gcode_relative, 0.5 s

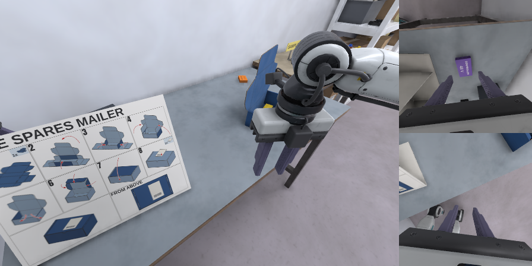R 399 -170 952, 1 -1 -100, 6 -100 1, 45. L 513 513 879, 30 -36 -88, 77 64 0, 79. Base. Head 0 42. Camera 153 0 1291, 74 0 -67, 0 -100 0

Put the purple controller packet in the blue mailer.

T2 G91 G1 X8.8 Y-11.1 Z-52.5 A0.0 B0.0 C-0.5 S78.8
